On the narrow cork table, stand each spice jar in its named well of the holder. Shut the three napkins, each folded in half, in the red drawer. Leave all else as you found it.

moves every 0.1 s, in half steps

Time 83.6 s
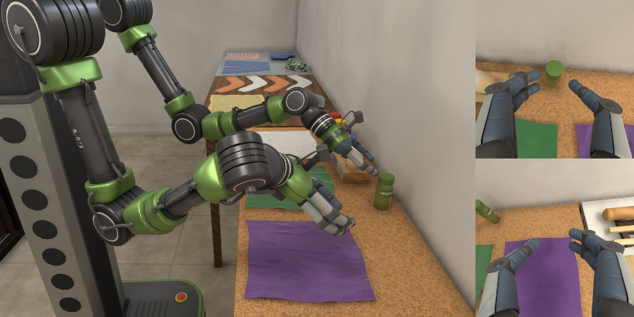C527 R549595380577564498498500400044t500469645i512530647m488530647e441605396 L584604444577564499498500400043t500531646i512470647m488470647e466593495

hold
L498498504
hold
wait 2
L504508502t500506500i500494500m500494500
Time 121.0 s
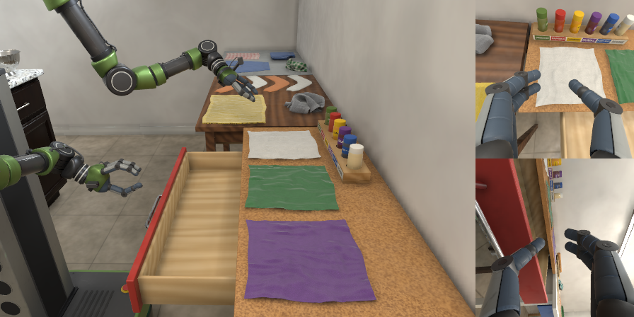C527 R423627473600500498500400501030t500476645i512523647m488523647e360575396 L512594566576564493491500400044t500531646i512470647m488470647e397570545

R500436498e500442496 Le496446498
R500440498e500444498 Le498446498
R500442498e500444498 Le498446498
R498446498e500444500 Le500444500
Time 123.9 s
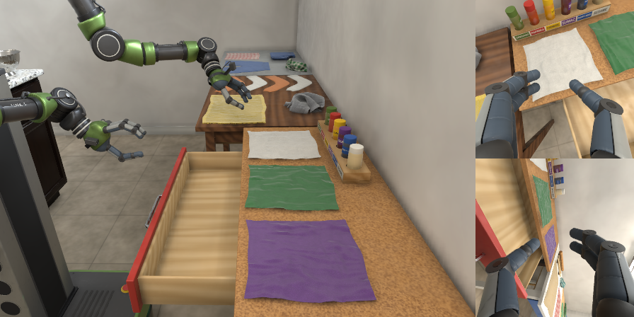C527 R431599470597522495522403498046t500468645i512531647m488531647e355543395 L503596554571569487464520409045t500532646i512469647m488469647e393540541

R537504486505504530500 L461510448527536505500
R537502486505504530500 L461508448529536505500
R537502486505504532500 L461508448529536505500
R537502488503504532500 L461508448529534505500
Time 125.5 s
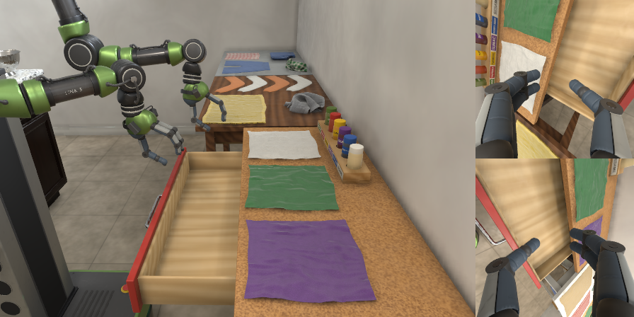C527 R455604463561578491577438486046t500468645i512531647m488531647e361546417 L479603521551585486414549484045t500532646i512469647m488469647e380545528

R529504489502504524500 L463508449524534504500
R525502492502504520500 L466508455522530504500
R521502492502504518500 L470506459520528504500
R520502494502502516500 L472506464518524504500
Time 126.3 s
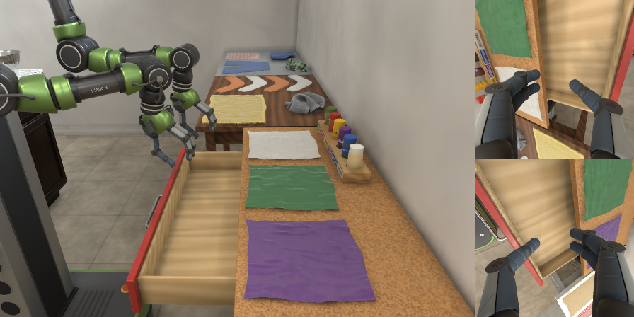C527 R461605461546588490587453483046t500468645i512531647m488531647e373545423 L471605510545589491413546516045t500532646i512469647m488469647e376545525

hold
R500498500
hold
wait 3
B504502501
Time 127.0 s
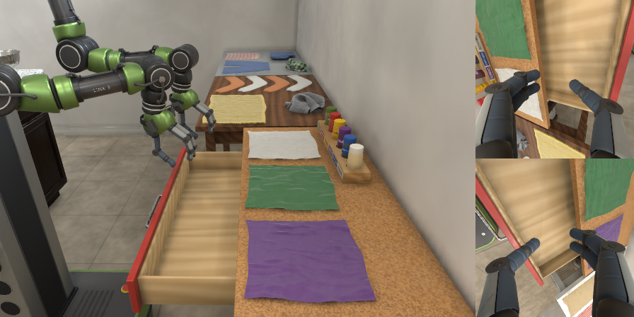C527 R461605461545589491587454483046t500468645i512531647m488531647e375545423 L471605510545589491413546517045t500532646i512469647m488469647e376545525

B512505504
B522509507
B530513509
B538517511
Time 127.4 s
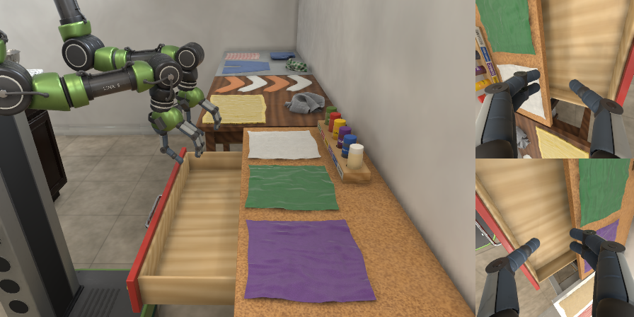C527 R468605465545589492587454484046t500468645i512531647m488531647e383545427 L477605514545589492413546516045t500532646i512469647m488469647e383545529

B545521514
B550523516
B554525517
B557526518
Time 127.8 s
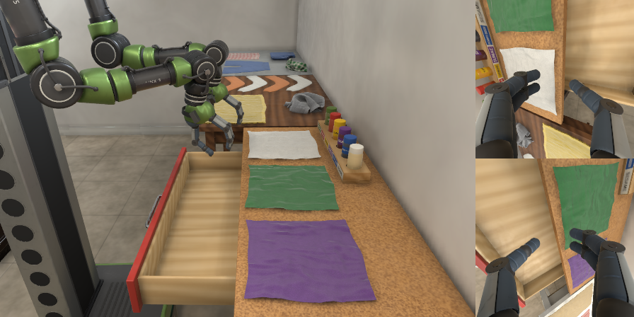C527 R489605480545589493588454488046t500468645i512531647m488531647e405545438 L496606529545589494412546512045t500532646i512469647m488469647e400545539

B559527519
B560527519
B559527519
B557526518
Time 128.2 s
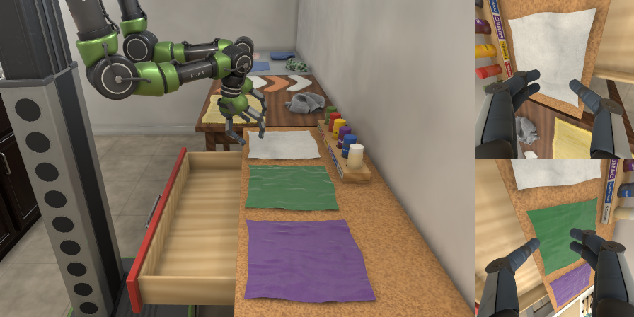C527 R513605498546589496589454493046t500468645i512531647m488531647e431545452 L517606548545589496411546507045t500532646i512469647m488469647e421545553

B553524517
B548521515
B541519513
B534516511
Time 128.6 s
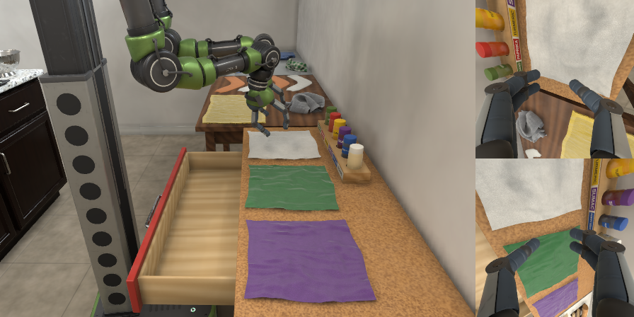C527 R532605515546589497589454497046t500468645i512531647m488531647e452545464 L534606565545589498411545503045t500532646i512469647m488469647e437545565

B526512508
B518508506
B509504503
hold
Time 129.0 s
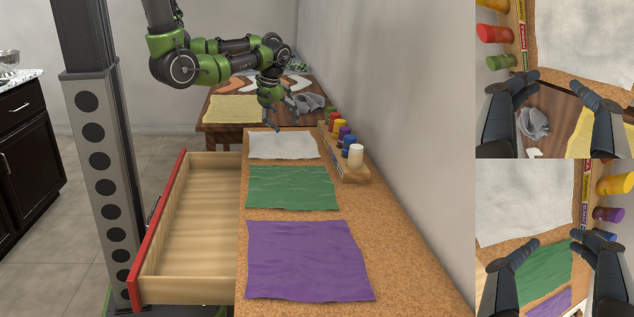C527 R540605522546589498589454498046t500468645i512531647m488531647e460545470 L541606572545589499411545502045t500532646i512469647m488469647e444545570

hold
hold
hold
hold
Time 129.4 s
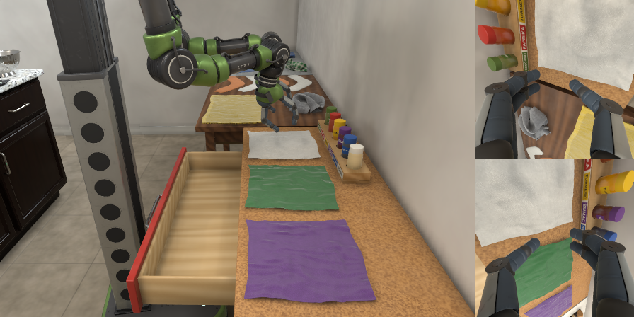C527 R539605521546589499589454498046t500468645i512531647m488531647e460545470 L540605571546589499411546502045t500532646i512469647m488469647e444545570

hold
hold
hold
hold
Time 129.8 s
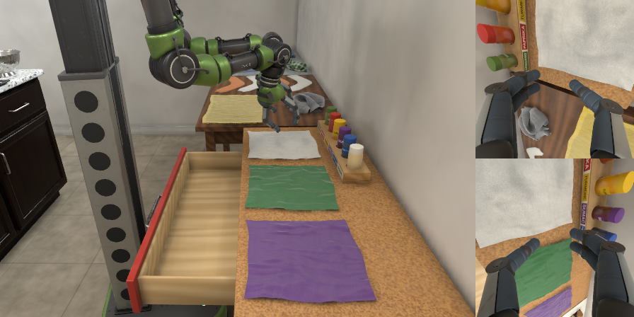C527 R540605522546589498589454498046t500468645i512531647m488531647e461545470 L540606572546589499411546502045t500532646i512469647m488469647e444545570

R496508498500500504500 L496508498500500504500
R498520498501500510500 L498518498501500510500
R500534496501500516500 L500532498501500516500
R500540496500500520500 L500538498500500520500
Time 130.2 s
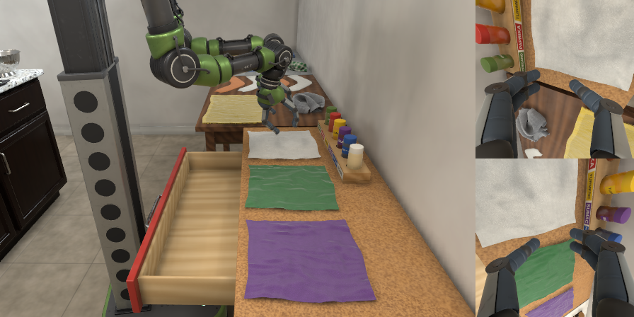C527 R539608521542591499591458498046t500468645i512531647m488531647e462544471 L540608572542591499409542502045t500532646i512469647m488469647e446545570

R500546494500500522500 L500544498500500522500
R500548496500500524500 L498548498500500526500
R498550496502500526500 L498548498500500526500
R500548498502500528500 L498548498500500526500
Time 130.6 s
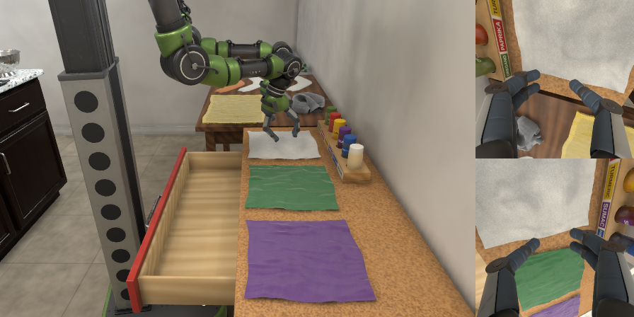C527 R539616521530595499595470498046t500468645i512531647m488531647e468543474 L540616571529596499404529502045t500532646i512469647m488469647e455543570

R500544498502500526500 L500544498500500526500
R500540498500500526500 L500540498502500524500
R500538498500500522500 L502536500502500524500
R500534500500500520500 L500534500500500522500
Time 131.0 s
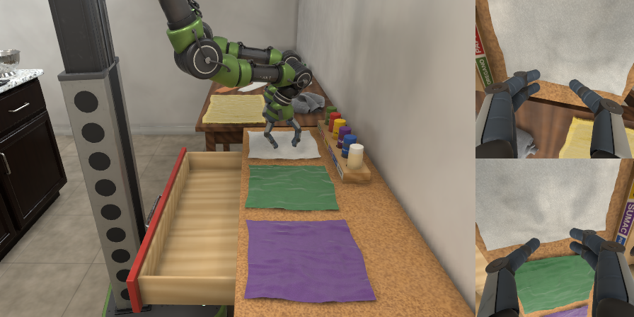C527 R539623521516599499599484498046t500468645i512531647m488531647e477540478 L540623571516599500401516502045t500532646i512469647m488469647e465540570

R500530500501500518500 L500528500501500518500
R500524500501500516500 L498524498501500516500
R500522498501500514500 L500522498501500514500
R498522498501500512500 L500522498499500512500
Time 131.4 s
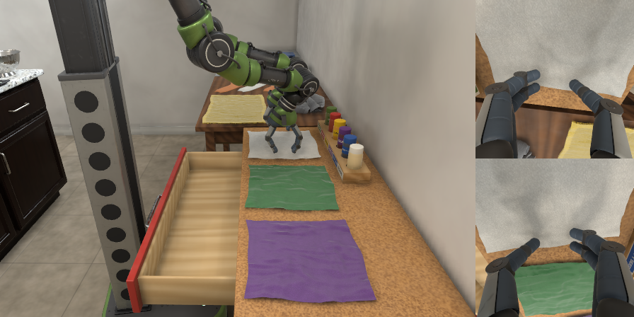C527 R539628521507600499600493498046t500468645i512531647m488531647e484537481 L540628571506600500400506502045t500532646i512469647m488469647e475536570

R500522500 L498522500
R498520498 L498520500
R498516498 L496516500
R498512498 L498510500
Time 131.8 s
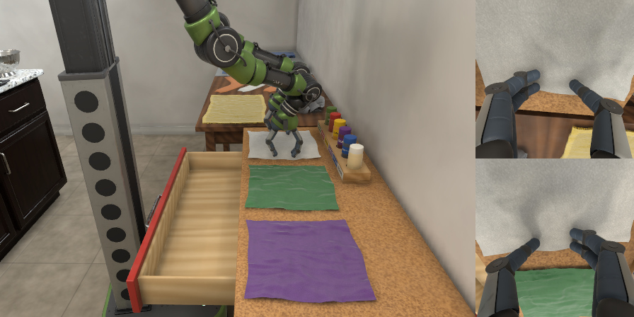C527 R539631521503600500600497498046t500468645i512531647m488531647e488535483 L540631571503600500400503502045t500532646i512469647m488469647e480533570

R498506500 L496506500
hold
hold
Lt500501500
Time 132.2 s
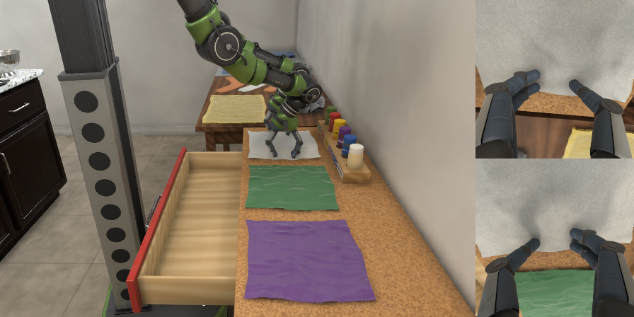C527 R539632521503600500600497498046t500468645i512531647m488531647e489534483 L540632571503600500400503502045t500531645i512469647m488469647e481532571

hold
hold
Rt500504501i500495500m500495500 Lt500496501i500505500m500506500
R498504500 L498504500
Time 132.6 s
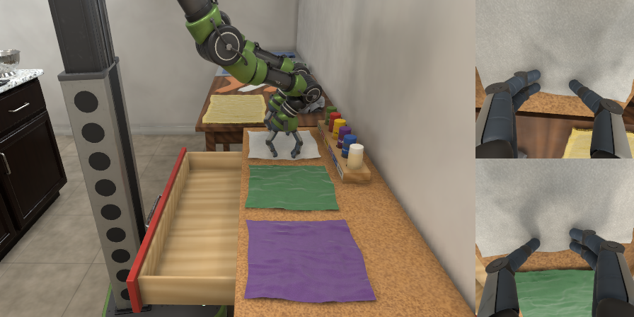C527 R539632521503600500600497498044t500468646i512529647m488529647e489534484 L540632571502600500400502502042t500531646i512471647m488471647e481532571

Rt500505500i500495500m500495500 Lt500495500i500505500
Rt500506500i500494500m500495500 Lt500494500i500505500m500506500
Ri500495500m500495500 Lt500494500i500505500m500506500
Rt500501500i500494500m500495500 Lt500499500i500505500m500506500
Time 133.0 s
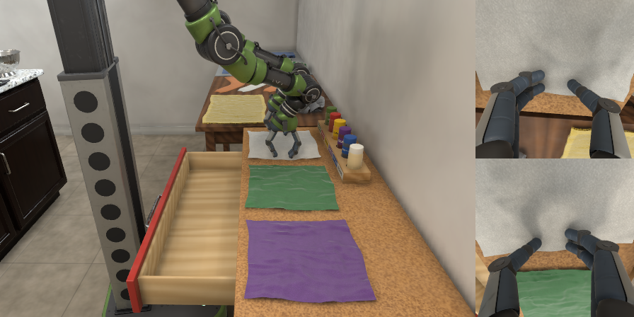C527 R539632521502600500600498498036t500471646i512523647m488523647e490534484 L539632571502600500400502502033t500528646i512477647m488478647e482532571

Ri500494500m500495500 Li500505500m500506500
Ri500494500m500495500 Li500505500m500506500
Ri500494500m500495500 Lt500499500i500505500m500506500
Rt500501500i500494500m500495500 Lt500499500i500505500m500506500
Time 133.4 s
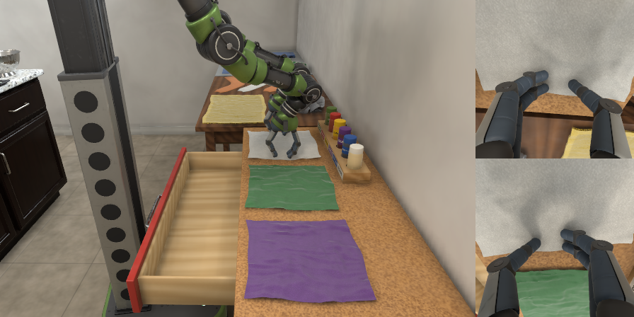C527 R539632521502600500600498498031t500469646i512516647m488518647e490534484 L540632571502600500400502502029t500530646i512483647m488485647e482532571

Ri500494500m500495500 Lt500499500i500505500m500506500
Ri500494500m500495500 Li500505500m500506500
Rt500501500i500494500m500495500 Lt500499500i500506500m500507500
Rt500501500i500494500m500495500 Lt500499500i500506500m500507499
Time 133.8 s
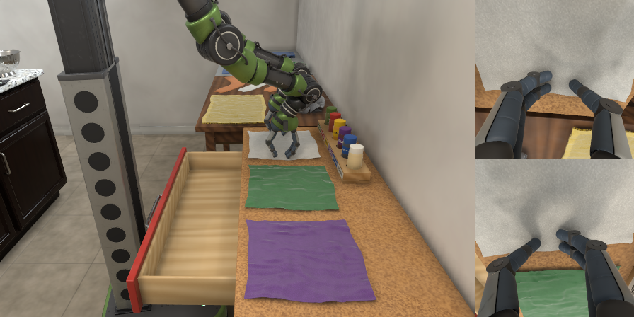C527 R539632521502600500600498498025t500469645i512510647m488512647e490534484 L540632571503600500400503502025t500531646i512488647m488488648e482532571

Rt500501500i500494500m500495500 Lt500499500i500506500m500502499
Rt500500501i500494500m500495500 Li500506500
Ri500494499m500495500 Li500506500
Ri500493499m500495500 Li500506500
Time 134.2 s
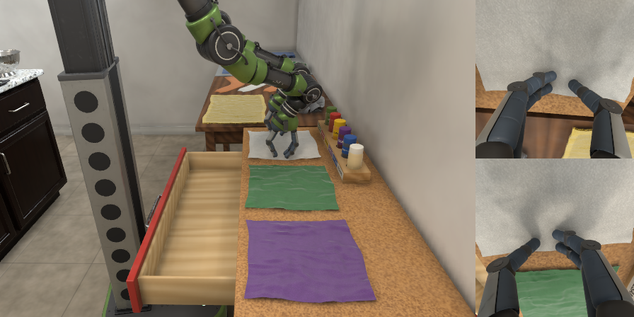C527 R539632521502600500600498498019t500468646i512503647m488506647e490534484 L540632571502600500400502502021t500530645i512495647m488490647e482532571

Rm500494500 Li500504499
Rt500500499m500494500 Lt500491498i500507496m500507497
Rt500505499i500497499m500497499 Lt500483495i500512493m500513494
Rt500514496i500492495m500492495 Lt500477493i500514492m500517493
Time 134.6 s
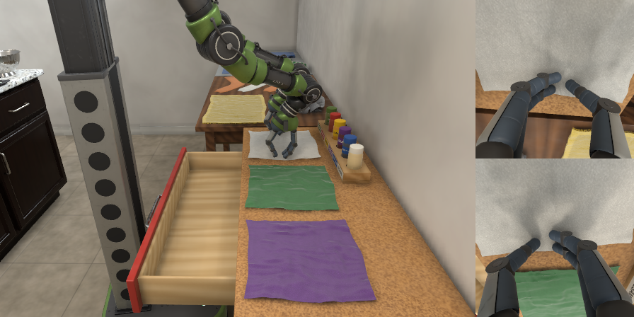C527 R539632521502600500600498498015t500469645i512499646m488502647e490534484 L540632571502600500400502502003t500521643i512503643m488498643e482532571

Rt500522493i500487492m500487492
Rt500523493i500487493m500487493 Lt500505504i500494505m500494505
Rt500515495m500490495 Lt500505505m500495506
R496498498t500495504i500508505m500507505 Lt500503504m500496505
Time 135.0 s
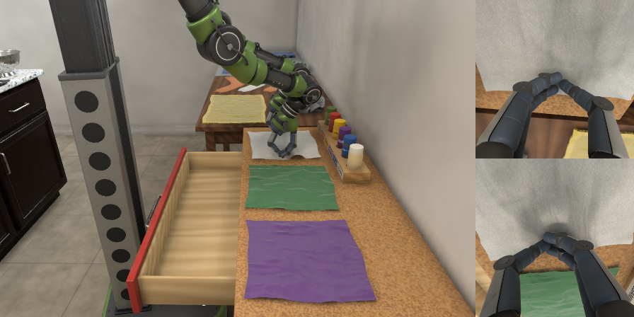C527 R540632521503600500600497498000t500485641i512492642m488493641e489534484 L541632571503600500400503502000t500515644i512502646m488500645e482532571

Rt500496505 Lt500500503m500500502
Rt500497504i500508504 Lt500498502m500500501
R498498500t500500502 L498498500t500497501
Rt500502501 Lt500496500
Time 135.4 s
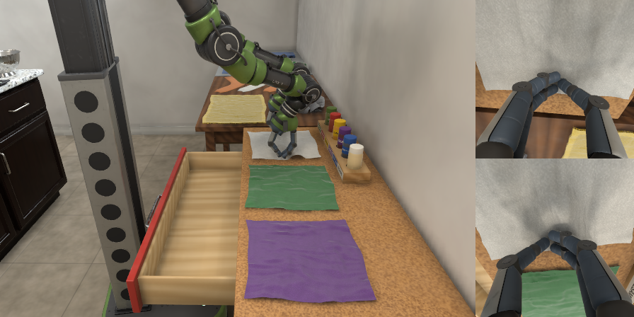C527 R539632521503600500600497498000t500484645i512499646m488499646e489534483 L540632571503600500400503502000t500513646i512500646m488499647e481532571

Rt500503501m500501501 Lt500495500
Rt500503501 Lt500495500
Rt500504500 Lt500497499i500502499m500502499
Rt500505500i500508500m500508500 Lt500492496i500506497m500506497
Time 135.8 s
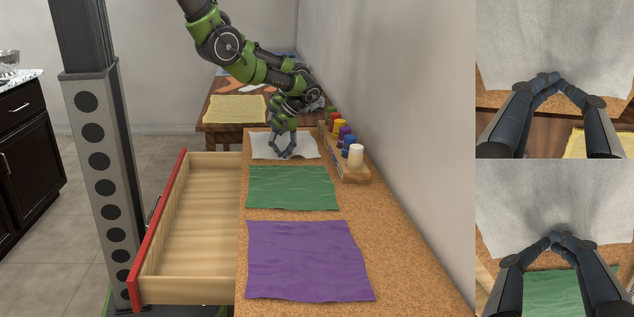C527 R539632521503600500600497498000t500485646i512500646m488500647e489534483 L540632571503600500400503502000t500510646i512500647m488500647e482532571

R504500500t500496499i500518500m500518500 L496498500t500502499i500496500m500496500
R510496503t500485499i500521500m500524500 L490492497t500525503i500475504m500475504
R510492503t500474498i500525500m500526500 L488488497t500543501i500451502m500452502
R504488502t500464498i500528501m500528501 L490488497t500539501i500449500m500450500
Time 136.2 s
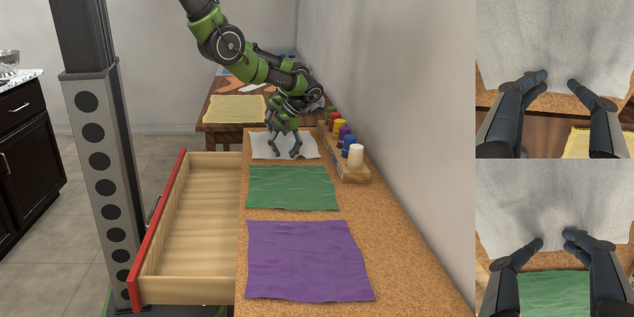C527 R541631521503600500600497498039t500468645i512523646m488525647e490533484 L540631571503600500400503502048t500537648i512471650m488472650e479533570

R500488502t500469499i500532500m500531500 L494490500t500530497i500464497m500463496
Rt500479500i500528500m500527500 L496492500t500514498m500481497
R498494500t500491501 L496494500t500506499
Rt500498501
